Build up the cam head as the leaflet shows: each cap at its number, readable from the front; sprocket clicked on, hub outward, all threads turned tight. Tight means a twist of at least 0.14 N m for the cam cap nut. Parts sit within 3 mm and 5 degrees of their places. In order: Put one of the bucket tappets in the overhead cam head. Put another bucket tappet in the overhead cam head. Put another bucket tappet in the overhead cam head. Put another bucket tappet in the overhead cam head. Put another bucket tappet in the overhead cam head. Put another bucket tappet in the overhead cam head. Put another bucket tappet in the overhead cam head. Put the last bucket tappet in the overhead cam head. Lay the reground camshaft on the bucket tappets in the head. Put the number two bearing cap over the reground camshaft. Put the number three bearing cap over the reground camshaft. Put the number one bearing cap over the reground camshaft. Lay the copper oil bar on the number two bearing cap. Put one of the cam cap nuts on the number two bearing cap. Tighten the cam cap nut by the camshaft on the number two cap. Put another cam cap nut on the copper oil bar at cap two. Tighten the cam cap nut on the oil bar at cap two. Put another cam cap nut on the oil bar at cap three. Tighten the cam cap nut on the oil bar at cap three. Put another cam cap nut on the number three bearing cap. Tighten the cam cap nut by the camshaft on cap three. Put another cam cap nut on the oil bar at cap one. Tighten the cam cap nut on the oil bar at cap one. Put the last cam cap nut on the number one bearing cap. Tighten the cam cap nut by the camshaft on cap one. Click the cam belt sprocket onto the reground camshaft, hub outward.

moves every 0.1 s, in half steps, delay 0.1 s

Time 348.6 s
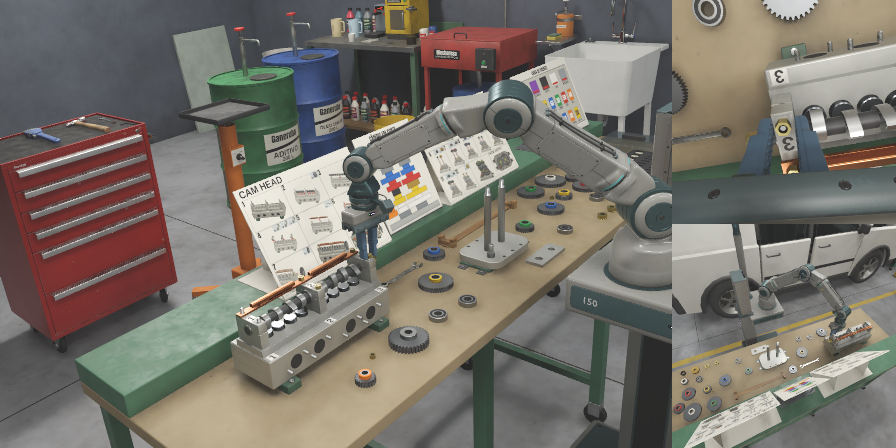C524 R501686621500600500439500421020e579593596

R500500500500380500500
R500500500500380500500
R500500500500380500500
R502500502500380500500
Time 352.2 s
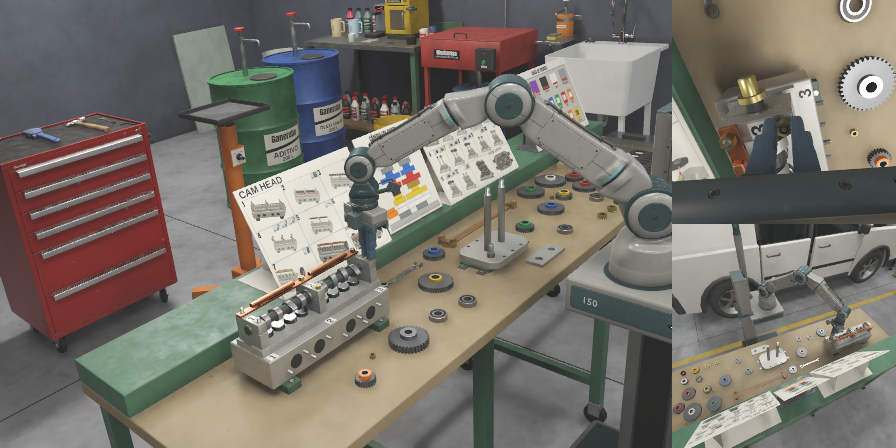C524 R501686621500600500541500409012e580593603

R498498498502620500500
R498498498502620500500
R498498498500620500500
R498498498500622500500
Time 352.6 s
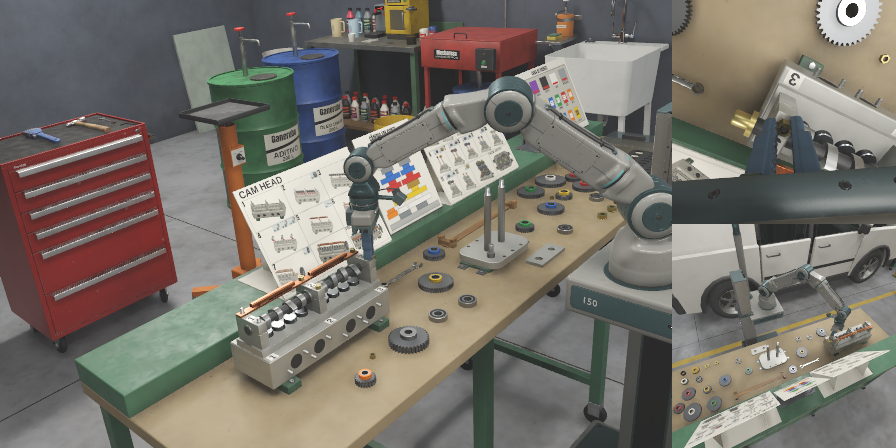C524 R501686621500600500457500410012e579594597

R498498498500622500500
R498498498500620500500
R498498498502620500500
R498498498502620500500
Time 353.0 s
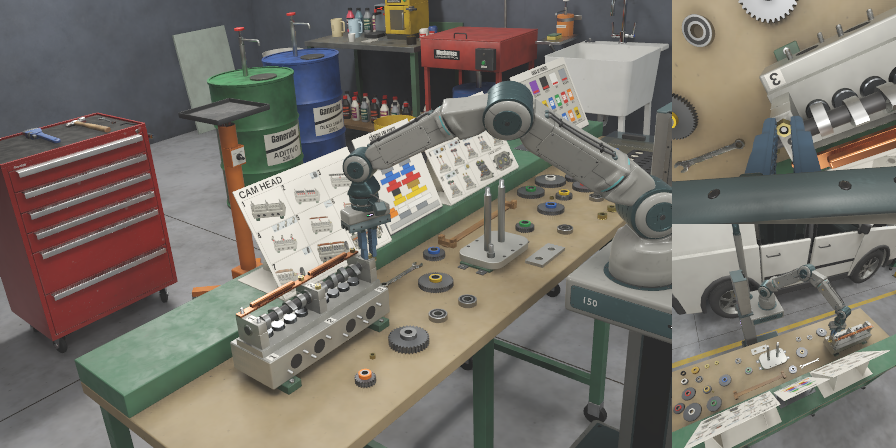C524 R501686621500600500403500475012e577595590

R498498498500622500500
R498498498500622500500
R498498496500616500500
R498498496500596500500
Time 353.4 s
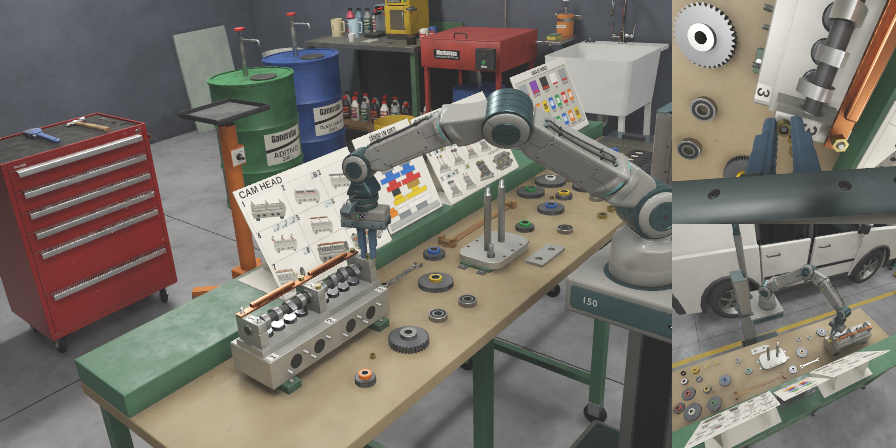C524 R501686622500600500419500558012e575598584

R498498496500570500510
R498498496500538500508
R500500498500510500500
R502500502502478500500
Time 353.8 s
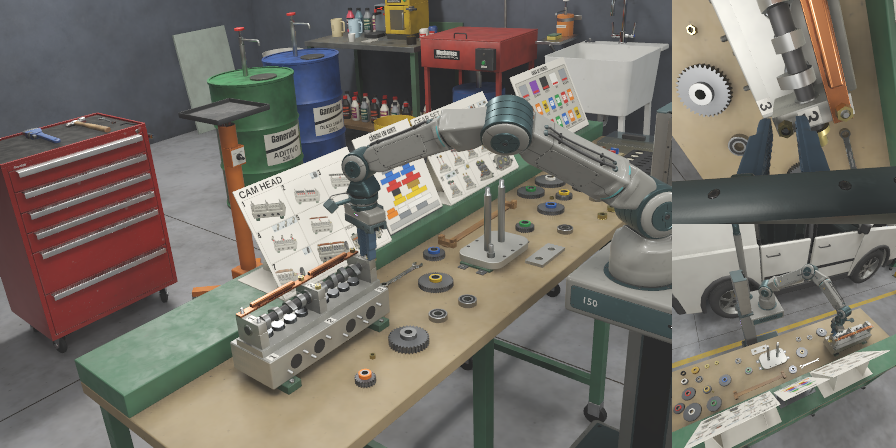C524 R501686621500600500450500587020e575599582

R502500504500450500500
R502500502500418500500
R502500502500392500500
R500500500500380500500
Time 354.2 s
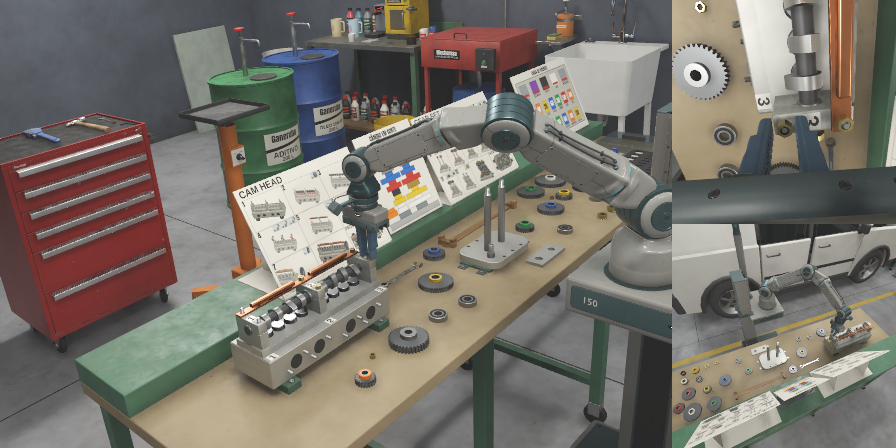C524 R501686621500600500418500557020e576597585

R500500500500380500500
R500500500498380500500
R502500500498380500500
R500500502500378500500
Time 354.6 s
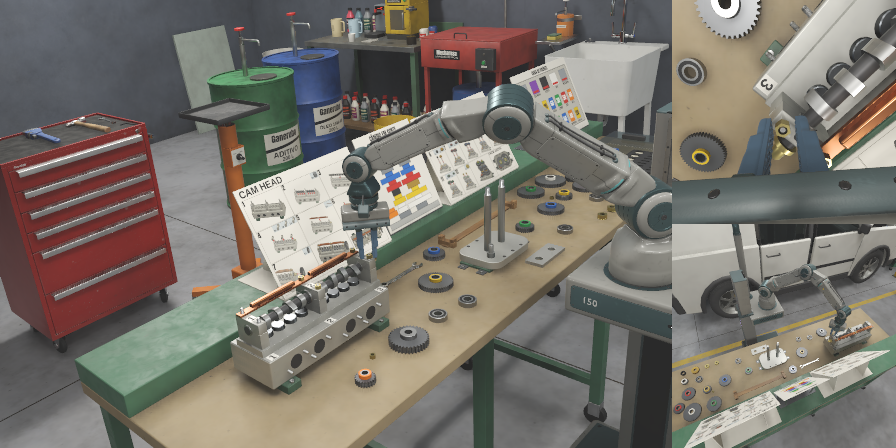C524 R501686621500600500403500475020e577595592

R500500500500378500500
R500498498500378500500
R502498500500380500500
R500500500500380500500
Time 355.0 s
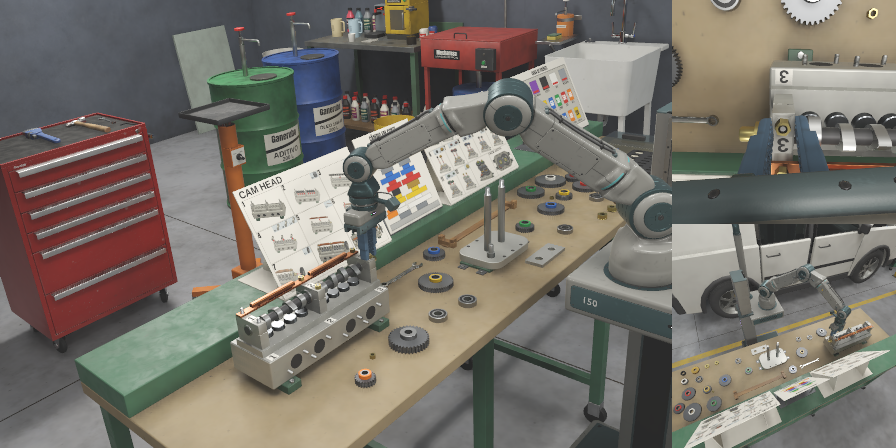C524 R501686621500600500458500409020e579593598

R500502500500380500500
R500500500500380500500
R502500500498378500500
R502500502498378498500
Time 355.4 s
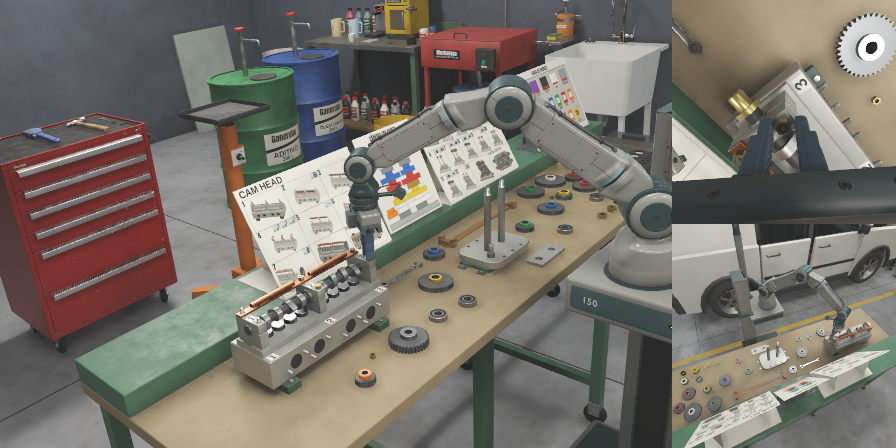C524 R501686621500600500542500409020e581593605

R500500502500380500500
R500500500500380500500
R500500498500380500500
R500500500500378500500
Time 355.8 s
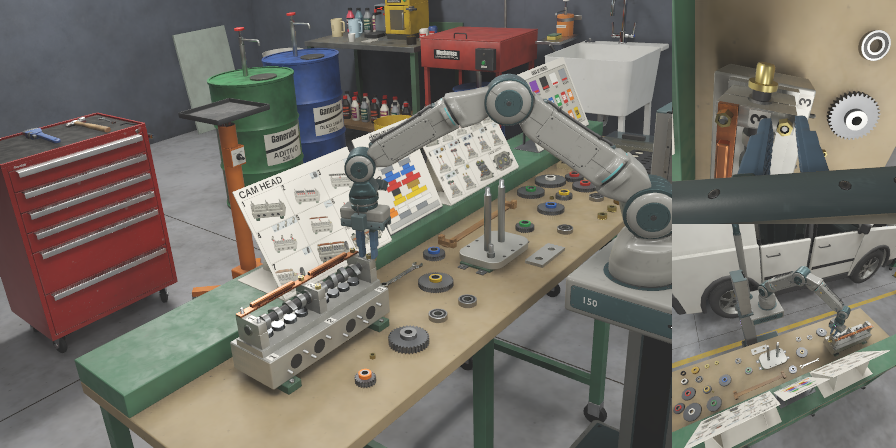C524 R501686621500600500597500474020e582593611

R500500502500378500500
R502500502498380500500
R502500500498384500500
R500500500500404500500
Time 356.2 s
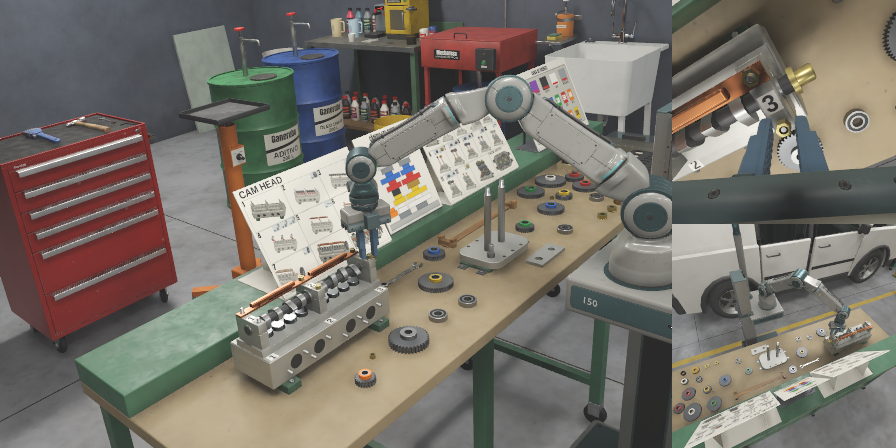C524 R501686621500600500582500557020e583594618

R500500500500430500500
R500500500500462500500
R500500500500486500500
hold
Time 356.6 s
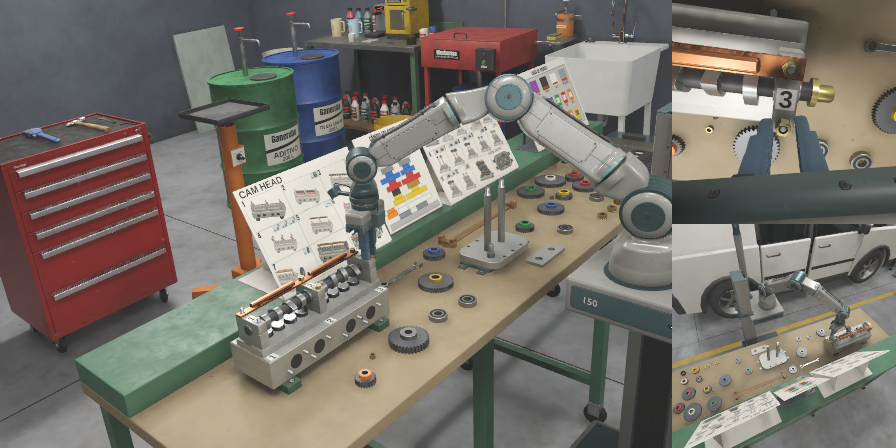C524 R501686621500600500551500586020e583595620

hold
hold
R500500500500500500480
hold
hold
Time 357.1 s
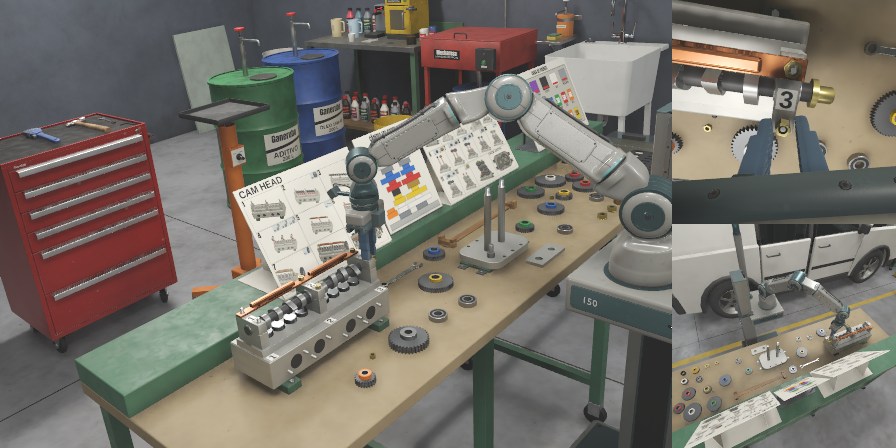C524 R501686621500600500550500587013e583595620

hold
R500500502500504500500
R502500502500524500500
R502500502500552500500
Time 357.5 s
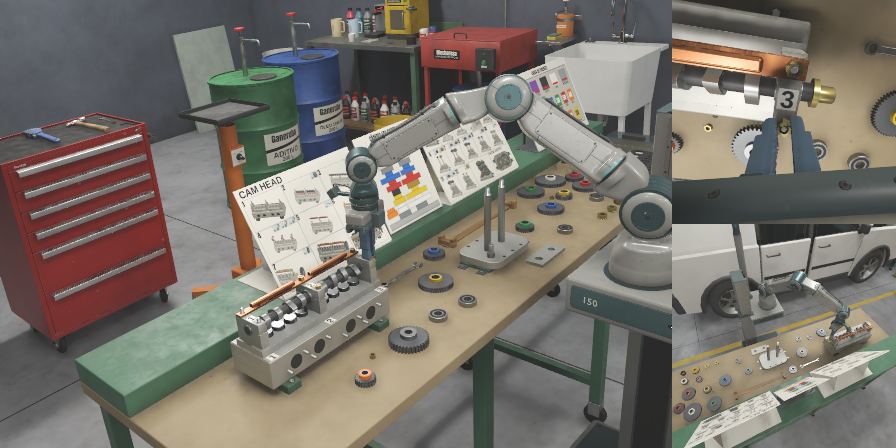C524 R501686621500600500552500585012e583595619

R502500502500584500500
R500500502502608500500
R500500502502618500500
R500500502502620500500
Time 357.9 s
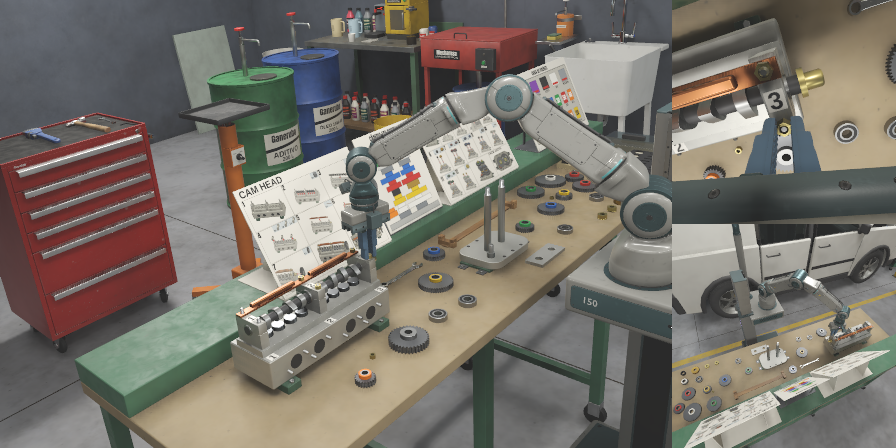C524 R501686621500600500593500538012e582594614

R500500502500622500500
R500500502500622500500
R500500500502622500500
R500500500502620498500
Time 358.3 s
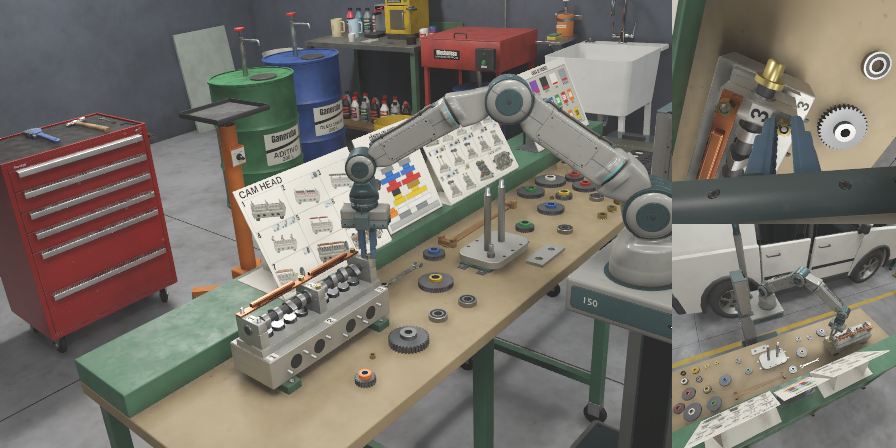C524 R501686621500600499588500453012e581593608

R500500500502620498500
R500500500500620500500
R500500500500622500500
R500500498502622500500
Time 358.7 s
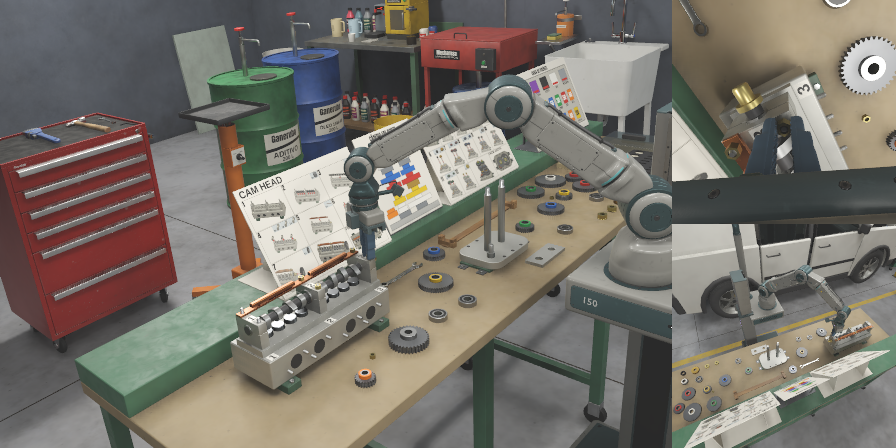C524 R501686621500600500521500402012e580593601

R498498498502620500500
R498498498500620500500
R498498498500620500500
R498498498500620500500
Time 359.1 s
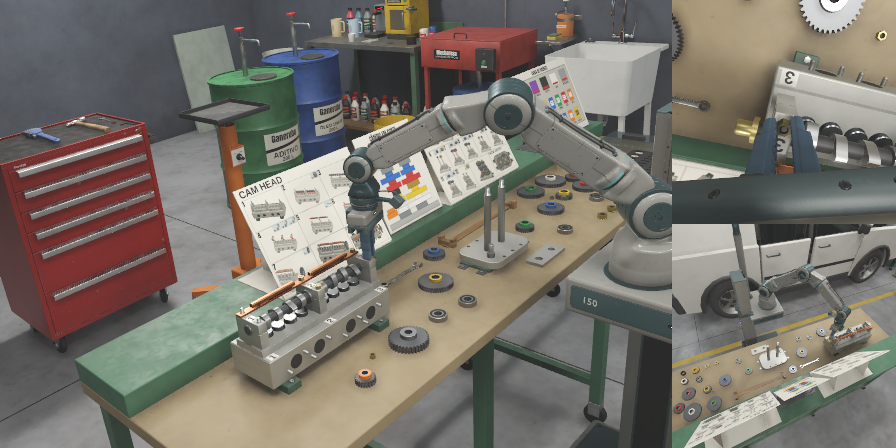C524 R501686621500600500438500421012e578594594

R498498498502620500500
R498498498502622500500
R498498498500622500500
R498498498500620500500
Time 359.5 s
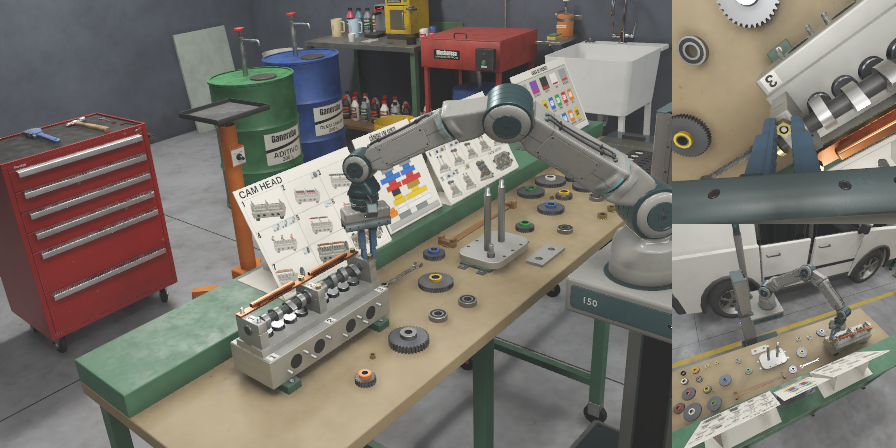C524 R501686622500600500400500497012e576596588

R498498498500620500500
R498498496502616500500
R498498496502596500500
R498498496500570500510
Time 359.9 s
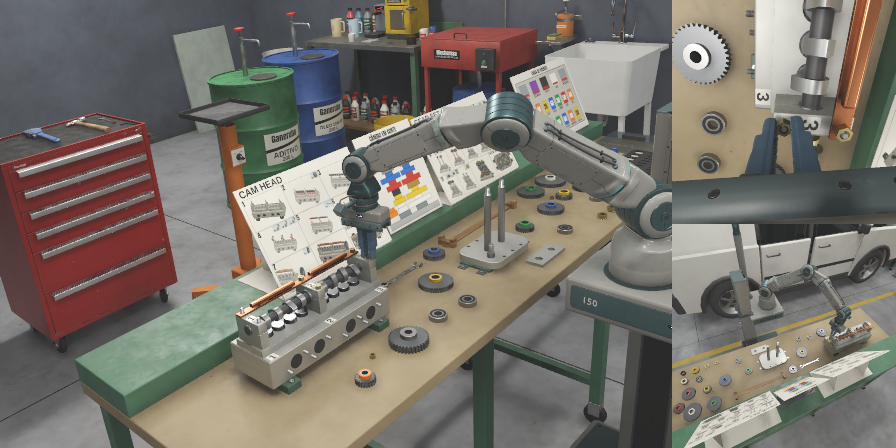C524 R501686622500600500431500572012e575599582

R498498496500540502508
hold
hold
R502502500500494500500
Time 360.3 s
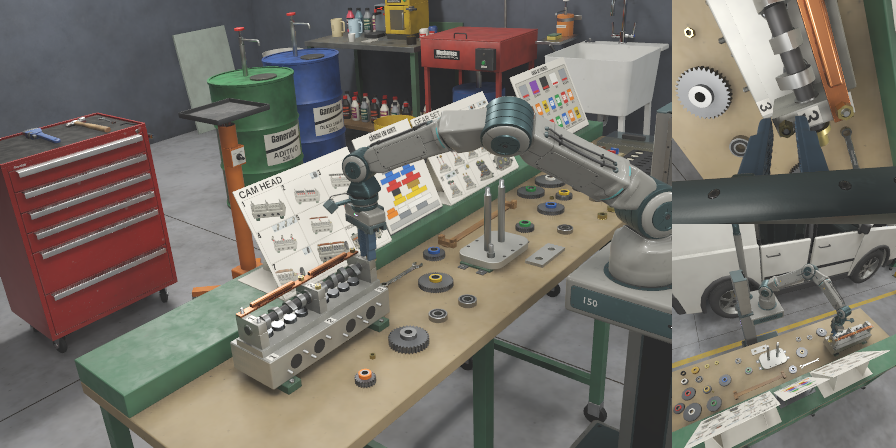C524 R501686621500600500451499587020e574599581

R502502502500476500500
R502500502500450500500
R500500502500418498500
R500500502500394500500
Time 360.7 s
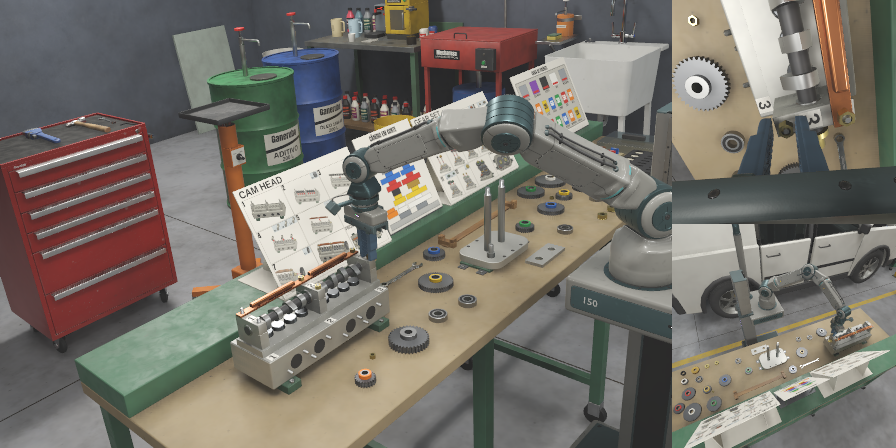C524 R501686621500600500431499572020e575598583

R500498502498382500500
R502498502498378500500
R500500500500378500500
R500500500500380500500
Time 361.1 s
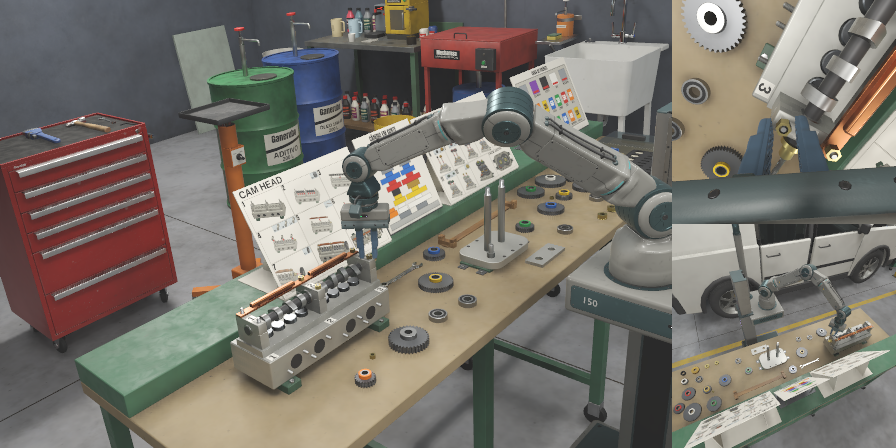C524 R501686621500600500400500496020e577596590

R500500498500380500500
R500500500500378500500
R500500500500378500500
R502498500500380500500
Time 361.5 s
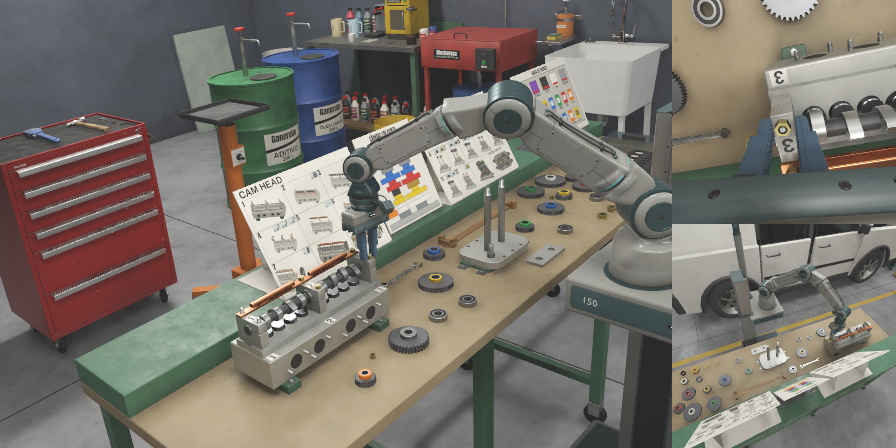C524 R501686621500600500439500421020e578594596

R502500500498380500500
R500500500498380500500
R500500502500378500500
R500500500500378500500
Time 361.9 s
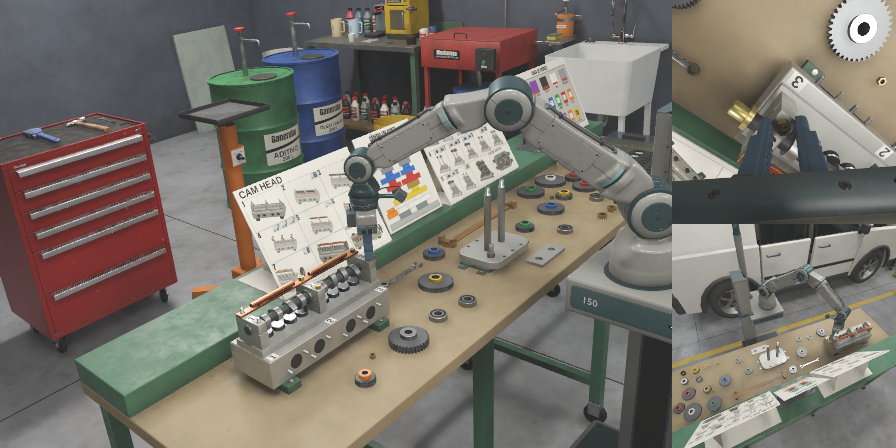C524 R501686621500600500521500402020e580593603

R500500500500380500500
R500500500500380500500
R500500500500380500500
R502500500500380500500
